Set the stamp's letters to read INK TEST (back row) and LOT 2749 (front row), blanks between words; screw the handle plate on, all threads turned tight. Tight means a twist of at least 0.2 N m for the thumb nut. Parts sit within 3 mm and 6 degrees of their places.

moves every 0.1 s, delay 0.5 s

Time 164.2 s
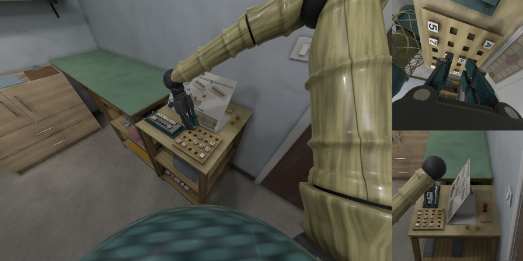C545 R497612370533591474561500579029e568497343 E495546

R517522490
R507519496
R501512499
hold
R500501500
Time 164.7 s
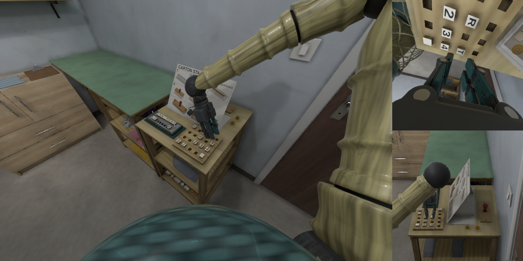C545 R520614357533591475560500580029e589492334 E495546

hold
hold
hold
R499502500
R499505500
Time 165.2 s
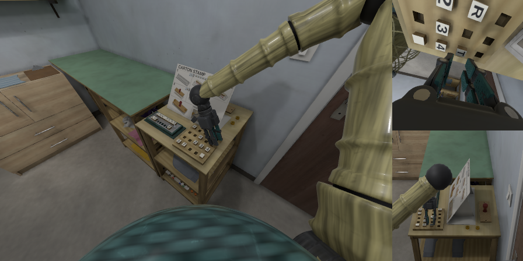C545 R523621355534591475560500580029e590494335 E495546

R500510500
R500513500e500509507
R500511499e500508507
R500507500
R499503500
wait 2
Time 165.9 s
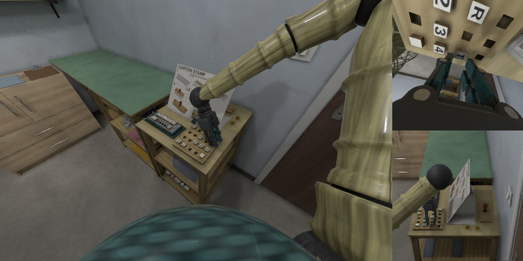C545 R523625355534591475560500580029e590496337 E495546

R500500500500500500485
hold
hold
hold
hold
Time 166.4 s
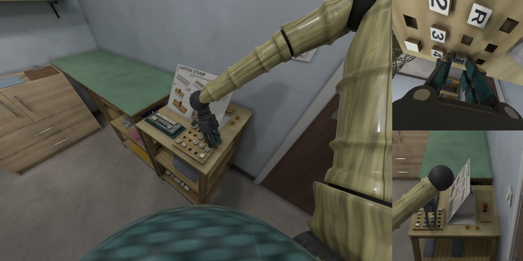C545 R523628355534591475560500580029e589497339 E495546

R500498499
R500496499500500500490
R500488500
R499479501
R494468503e505488487
R487463507e500488489
R472473515e482493501
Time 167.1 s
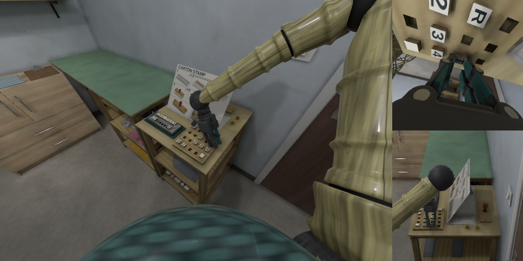C545 R523627355534591475560500580021e589497338 E495546

R458489523e464502514
R451499527e456509520
R450500528e456511520
R452500527500501501500e457512518
R451501527e458514516
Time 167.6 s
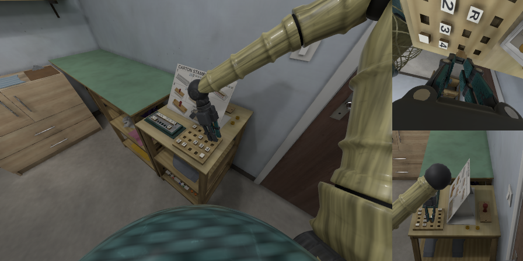C545 R520614357533591475560500580021e590492333 E495546

R451501527e457516515
R451501527e457516513
R452500527e456518512
R452501527e456520511
R451501527e456522509
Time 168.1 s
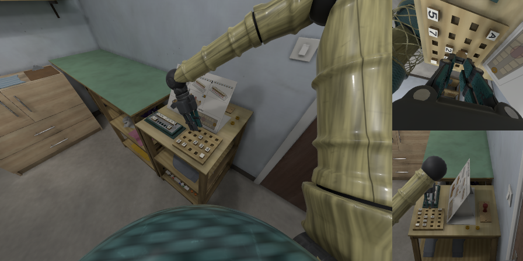C545 R496611371534590474561501579021e568496343 E495546

R451501527e454524508
R452501526e454525506
R454504525e455527505
R464515520e463529505
R476525513e474527505
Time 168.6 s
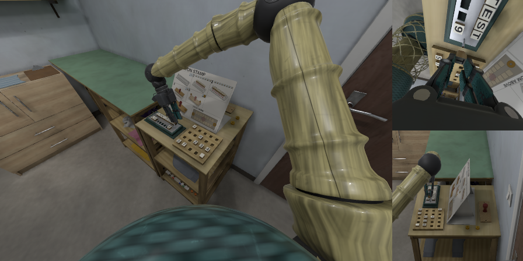C545 R467611387533590473561501579021e540508351 E495546

R489525507e486519504
R497518502e495510503
R500509500e500505502
hold
hold
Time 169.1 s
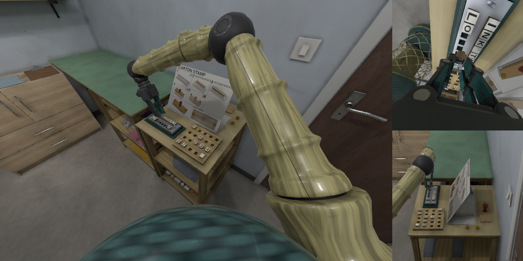C545 R446614400533590473561501579021e521520354 E495546

hold
R500501500
R499503500
R499504500
R500504500501500500500
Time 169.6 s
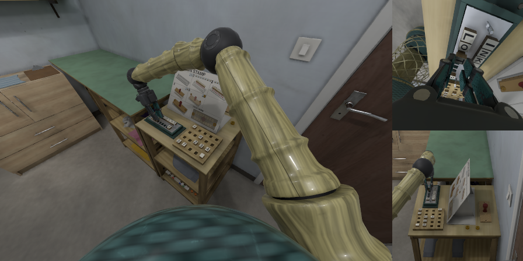C545 R443621401533591474561501579021e517526355 E495546

R500504500
R500504500
R500504500
R500504500
R500504499
R500504499
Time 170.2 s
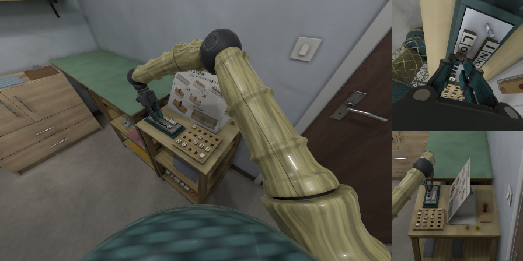C545 R443623401533591474561500579021e517527355 E495546

R500503500
hold
hold
R500501500500500500510
R500501500500500500508
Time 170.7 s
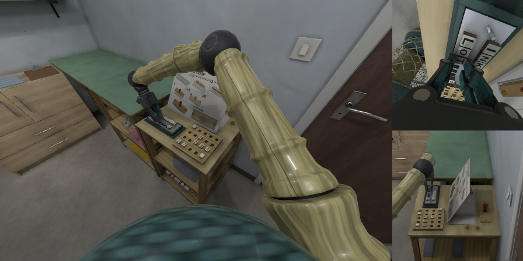C545 R443625401533591475561500579021e517528355 E495546

hold
hold
R500496500
R500490500
R501479498
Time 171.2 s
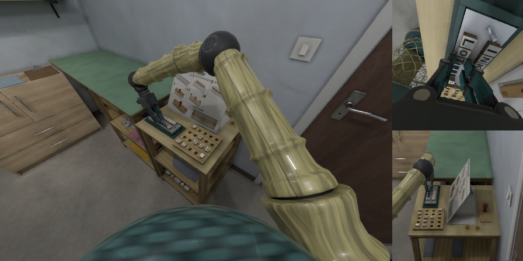C545 R443626401533591474561500579027e517528356 E495546

R504466496e509480494
R513466487e520473494
R528481473e533468494
R538493465e541467493
R540498462e542471493
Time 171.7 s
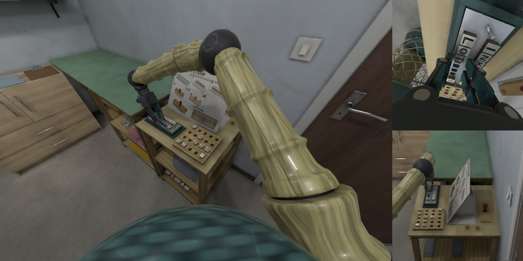C545 R443623401533591474561500579029e517527355 E495546

R540499461e541474492
R540500461e539476490
R541500461e539478489
R541500461e538480489
R541500462e537481488
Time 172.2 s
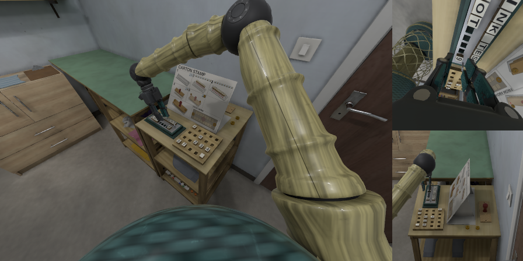C545 R455612389533591475561500579029e530512351 E495546

R540500462e536483486
R540500461e535484485
R541500460e535485484
R540499461e535486484
R540500462499499499500e535488483
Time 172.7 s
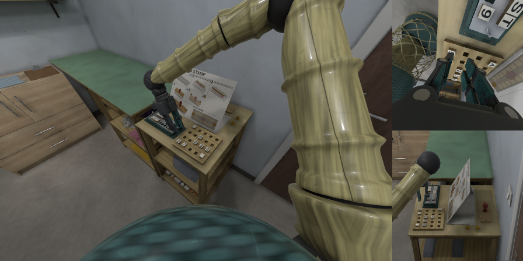C545 R477613368533591475561500579029e551499346 E495546

R536506466e529493487
R528516473
R517521483
R507520493
R501513499
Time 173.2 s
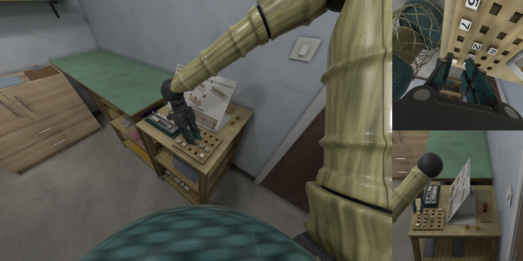C545 R499612347533591475561500580029e571489337 E495546

R500506500
hold
hold
hold
R500502500
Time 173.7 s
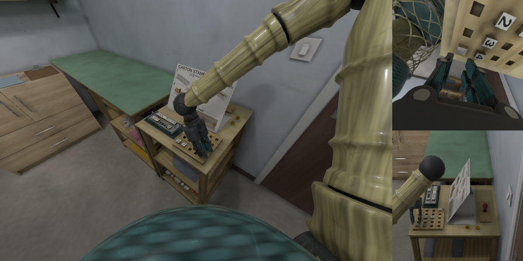C545 R509620337534591475560500580029e578488334 E495546

R499506500
R499510500
R499512500e497508508
R500511500
R500508500
hold
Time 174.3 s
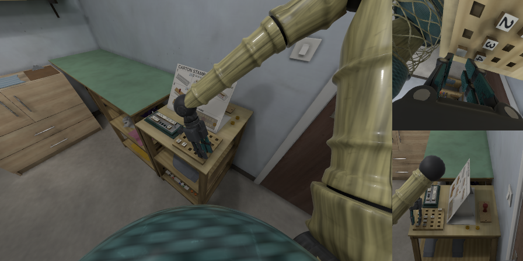C545 R509622337534591475560500580029e578489335 E495546

hold
R500500500500501500485
R500500500
hold
hold
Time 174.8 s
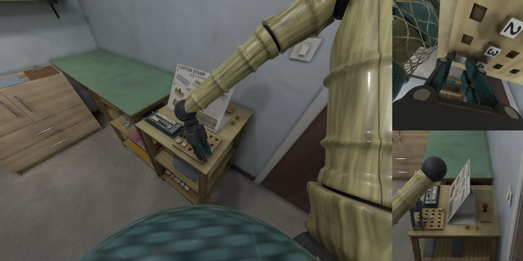C545 R509627337534591474560500580029e575492338 E495546

hold
hold
hold
R500499500
R500496500
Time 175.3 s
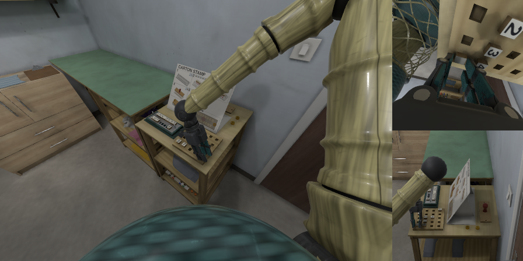C545 R509627337534591474561500579029e576492339 E495546

R500489500500500500490
R499481500
R496469503e510488487
R491462508e509487487
R480472519e493495498
R468487531e476505510
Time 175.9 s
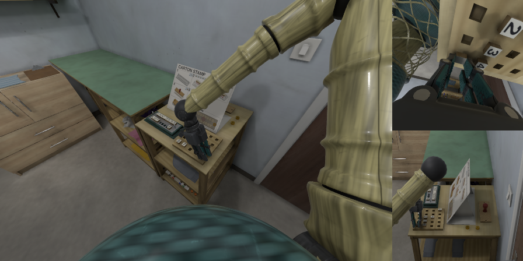C545 R509627337534591474561500579021e576492338 E495546

R461498538e467511517
R461501538e466513517
R462501537e466514516
R461501536e467515515
R461501537e466516514
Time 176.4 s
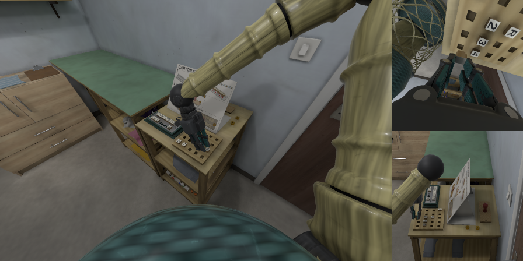C545 R504612341533591475561500579021e577487334 E495546

R461501537e466517513
R461501538e465519513
R462501538e465520512
R462501537e464522510
R461501537e463524509
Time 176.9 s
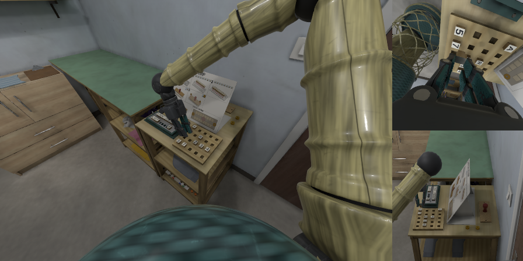C545 R482611363534590474561500579021e556496344 E495546

R461501536501500501500
R464504534
R473515526
R483526517501500500500
R492525508e489520507
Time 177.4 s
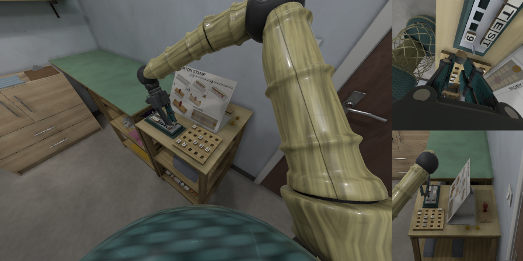C545 R464611382534590473561500579021e540505349 E495546

R498518503
R500509500
hold
hold
hold
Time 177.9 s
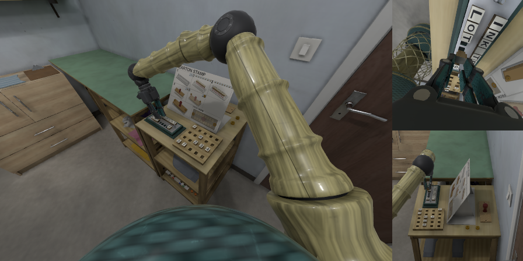C545 R447617397533590473561501579021e522519353 E495546

hold
R500502500
R501504499
R501505499
R500505500
R499505500
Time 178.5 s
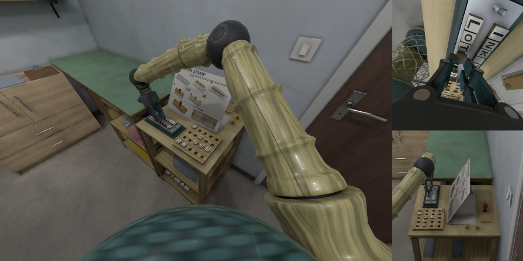C545 R447622398533591474561500579021e521522355 E495546

R500505500
R500505499
R500505499
hold
R500501500
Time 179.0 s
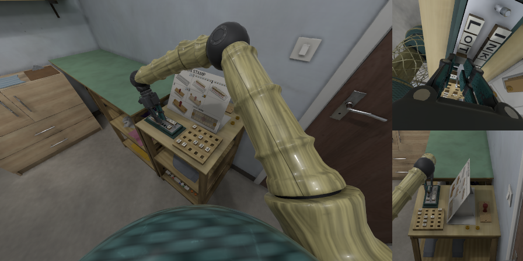C545 R447624398533591474561500579021e521523355 E495546

R500501500
hold
R500501500500500500510
R500501500500500500508
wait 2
R500498500
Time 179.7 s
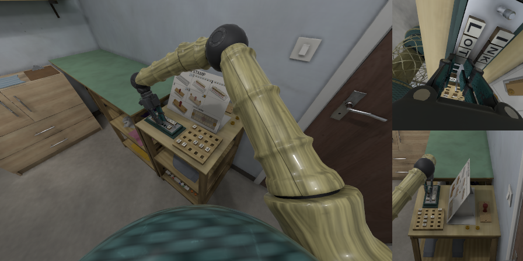C545 R447626398533591474561500579021e521524355 E495546

R500493500
R501485499
R503473497e508485495
R508464494e514478493
R522472484e526472493
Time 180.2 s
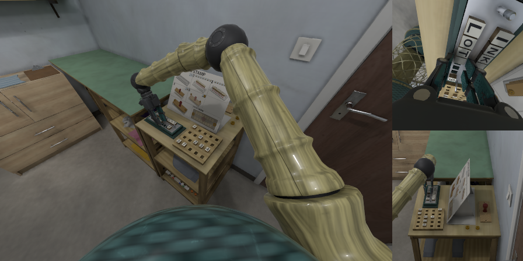C545 R447626398533591474561500579029e521525355 E495546

R537487473e538470493
R543496468e543473493
R545499467e543475492
R544499467e542478491
R544499468e541480489
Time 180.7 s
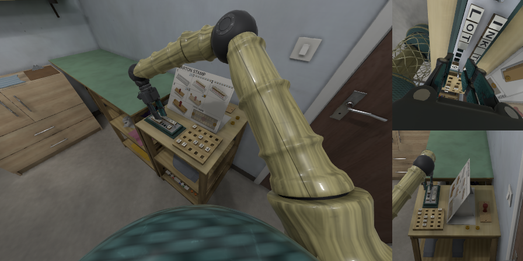C545 R450614396533591475561500579029e524518353 E495546

R545500468e541481488
R545500467e540483487
R545500467e540484486
R542502469e537487487
R535511474e528495492
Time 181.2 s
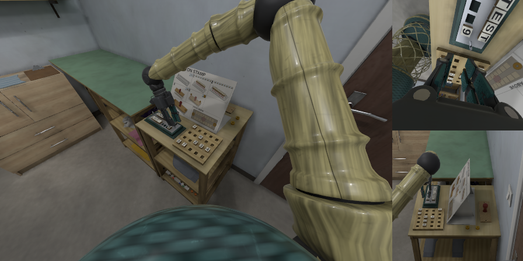C545 R473612379533591475561500579029e546503348 E495546

R525520481499499499500e516503499
R513522491
R503517497
R500509499
R500503500
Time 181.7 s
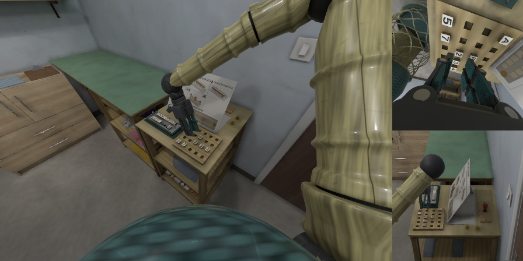C545 R496613361533591475561500579029e568494341 E495546

hold
hold
hold
R500502500
R500505500
